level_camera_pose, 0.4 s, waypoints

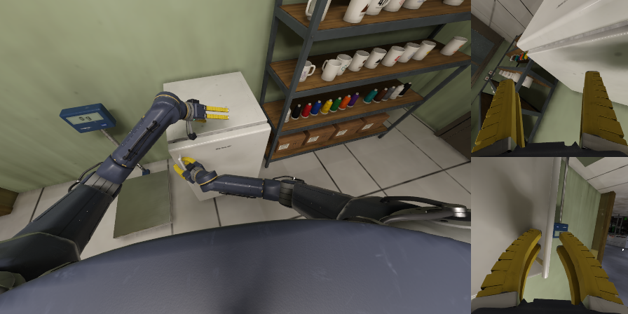R -288 716 417, -73 37 57, -62 1 -79, 31. L -88 501 543, 59 62 51, -81 48 35, 110. Camera 1471, 0 84 54, 100 0 0
R428679354427537557438501421031 L478625386559562551419548535110

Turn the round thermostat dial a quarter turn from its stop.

R429679354427538557438500421044 L478625386559563550419548534110
